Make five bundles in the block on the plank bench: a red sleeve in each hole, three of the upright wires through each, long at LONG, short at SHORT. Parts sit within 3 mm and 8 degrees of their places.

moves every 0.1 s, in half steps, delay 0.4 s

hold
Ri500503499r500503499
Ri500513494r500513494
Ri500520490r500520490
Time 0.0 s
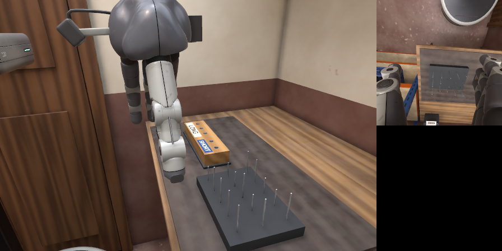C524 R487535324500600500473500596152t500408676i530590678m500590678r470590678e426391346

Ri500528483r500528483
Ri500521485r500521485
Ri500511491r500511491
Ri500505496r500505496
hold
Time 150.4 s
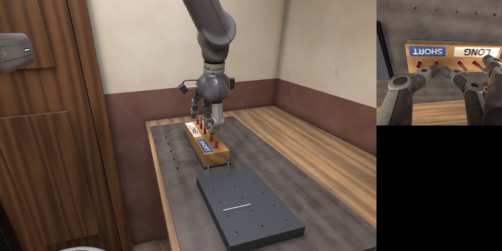C524 R514572412497599512475488596006t500484676i530595676m500513678r470608670e462426373

R495472462i500508493
R491480431i500504496r500505496
R488494413i500503498r500505495
R485506405r500505495
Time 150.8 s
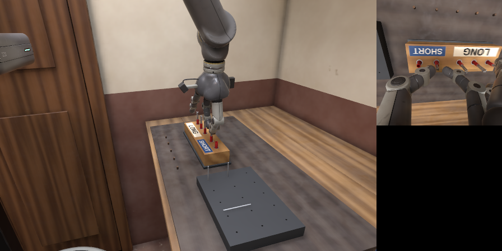C524 R514571412497599512475488596012t500481676i530616664m500517678r470615665e462425373

R485516405
R487520405r500503497e495502450
R485522407
R489520417r500503497
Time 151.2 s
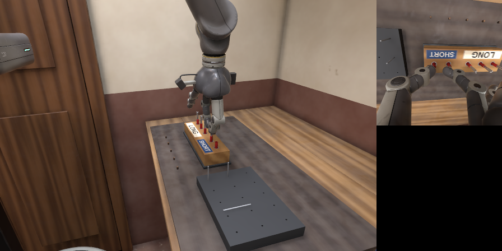C524 R513566401498599512475488596013t500481676i530623657m500517678r470620661e459420364

R492520439r500503497
R495518464r500503497
R498510486
R497504496
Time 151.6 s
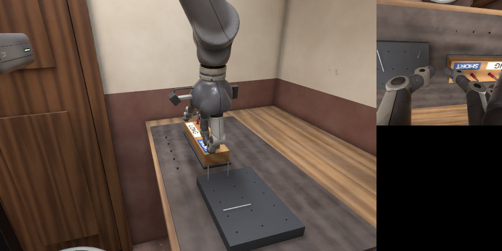C524 R510570377497599512475487596013t500481676i530625657m500517678r470618662e458420352

hold
Rr500506495
hold
R500510500
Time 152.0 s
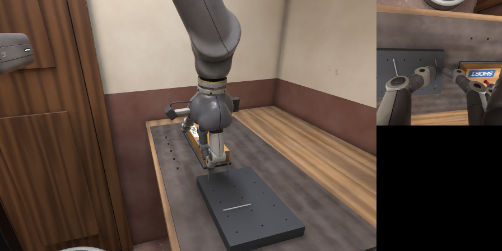C524 R508574368497599512475487596013t500481676i530625657m500517678r470616665e458423346

R500520498r500505496
R502524498r500505496
R502520500r500505496
R500512500r500504496
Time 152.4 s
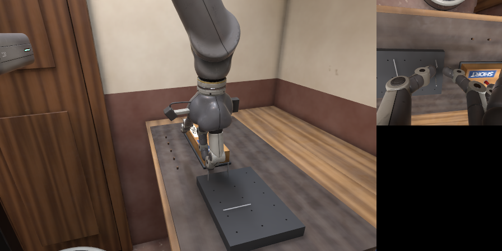C524 R508574368497599512475487596013t500481676i530625657m500517678r470617664e458423346

R500504500
hold
Rt500504500m500496500
Rm500495500
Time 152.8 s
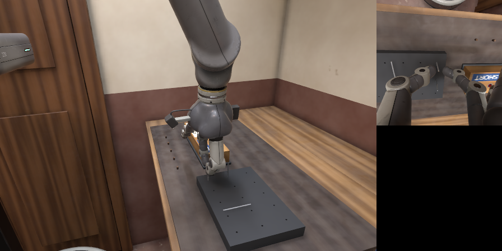C524 R508578367497599512475487596013t500481676i530625657m500517678r470621660e460426346

Rt500504500
Rt500504500m500495500
Rt500504500m500495500
Rt500504500m500495500
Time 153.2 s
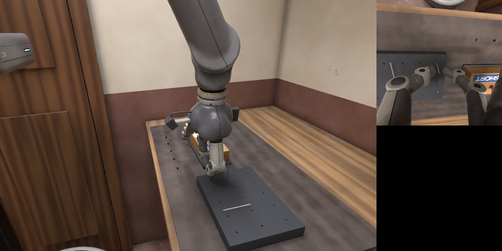C524 R508579368497599512475488596012t500481676i530625657m500517678r470624657e460427346

R500498500t500501500m500499500
R500486500t500502499i500499501m500495498r500498502
R500470500t500505497i500495504m500490495r500493506
R500450502t500506497i500491508r500493506
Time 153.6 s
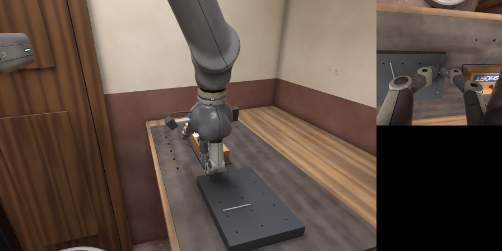C524 R508579368497599512475488596001t500486676i530625657m500511678r470624657e460427346

R501434508t500507497m500490495r500492506
R510432531i500492506m500490496r500492506
R520440558i500492506r500492506
R527464579i500492506r500492505
